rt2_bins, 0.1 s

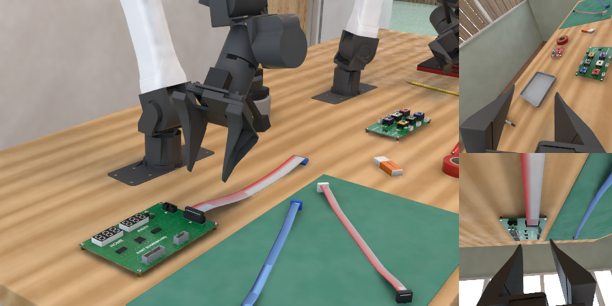R 252 -393 878, 12 -65 -75, 96 27 -8, 52. L 301 387 931, 71 -59 -37, -68 -45 -58, 75. Camera 808 -1002 1242, -60 70 -38, 75 66 2

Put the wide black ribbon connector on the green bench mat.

0 128 126 125 124 123 118 78 128 128 128 128 128 128 0
